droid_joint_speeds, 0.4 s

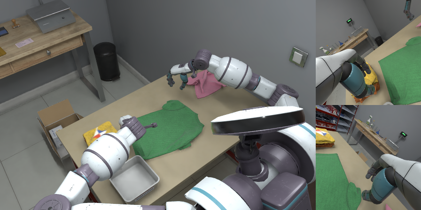R joints 78 54 -39 100 62 -67 11, 815 -316 199, 10 4 -99, 92 37 11, 40, tips 21 28 153, 30 88 155, 6 88 154. L joints 117 52 -95 125 44 -66 73, 697 99 195, 14 -4 -99, -97 20 -15, 38, tips 22 -29 153, 30 -87 154, 6 -87 154. Torso joints 438. Base. Camera -140 536 1307, 57 -42 -70, -63 -77 -5

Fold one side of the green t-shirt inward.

[-0.05, 0.07, 0.03, 0.03, 0.00, 0.04, 0.02, 0.66, 0.000, 0.000, 0.000, 0.000, 0.000, 0.000, 0.000, 0.000, 0.000, 0.01, 0.02, -0.01, -0.01, 0.01, 0.05, -0.05, 0.68, 0.000, 0.000, 0.000, 0.000, 0.000, 0.000, 0.000, 0.000, 0.000, 0.000, 0.000, 0.000, 0.000]
